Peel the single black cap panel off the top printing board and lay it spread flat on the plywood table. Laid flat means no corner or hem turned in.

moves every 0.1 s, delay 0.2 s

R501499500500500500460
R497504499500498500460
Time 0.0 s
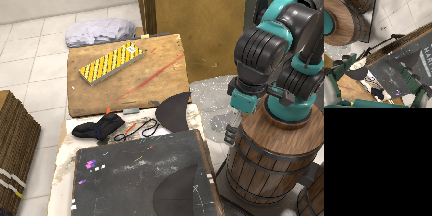C550 R542648350500600500441500419116

R490511498500495500460
R482520496500490500500
R475528494500486500460
R471533493500485500460
R469536493500484501460
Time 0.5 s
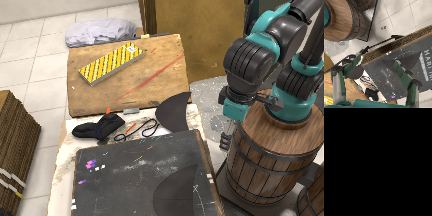C550 R534657348500600500453500411083

R468536493500483501464
R467534493500483500500
R466531492500484500500
R467527492500485501500
R472520494500487501500
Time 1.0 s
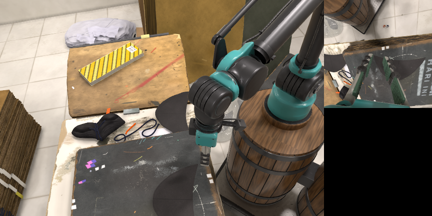C550 R515677343501600500484500401032

R480513496500491501500
R490507498500495501500
R497501500
hold
hold
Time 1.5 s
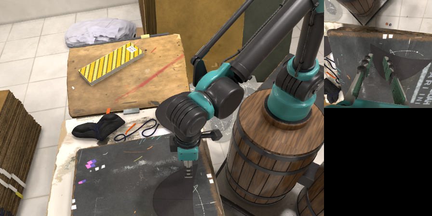C550 R506685341500600500499500400032

hold
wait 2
R502497500
hold
R502498501
hold
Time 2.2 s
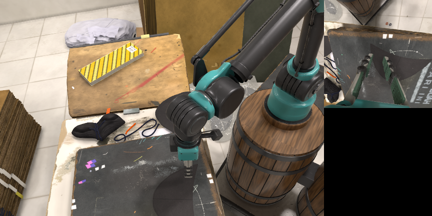C550 R506684341500600500499500400032

hold
R501506501
R502513501
R502513501
R502511501
R501510501
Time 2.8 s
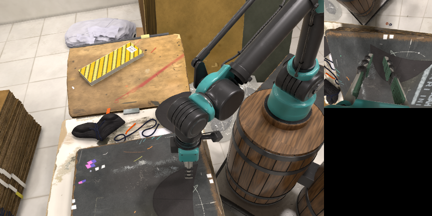C550 R506688341500600500499500400032

R501508500
R501504500
hold
hold
R501502500500501500490
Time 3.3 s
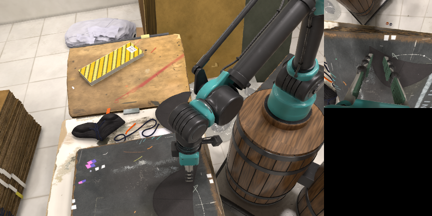C550 R506692341500600500499500400032

R501503500500501500490
R501503500500500500490
hold
R501503501500500500490
R501503501500500500490
R501503501500500500490
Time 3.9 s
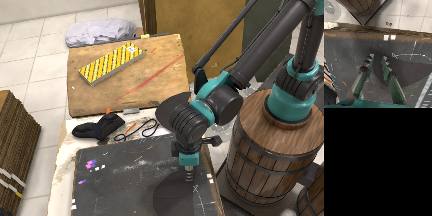C550 R506692341500600500498500400023

R501503501500500500490
R501503501500500500490
R501502500500500500494
R501502500500500500494
R501502500500500500495
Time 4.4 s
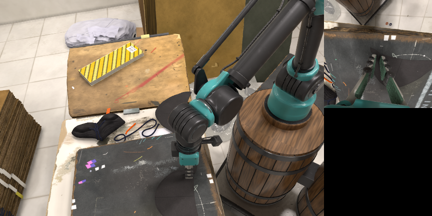C550 R506692341500600500498500400012

hold
R500500501
R500493500
R501483498
R502475497
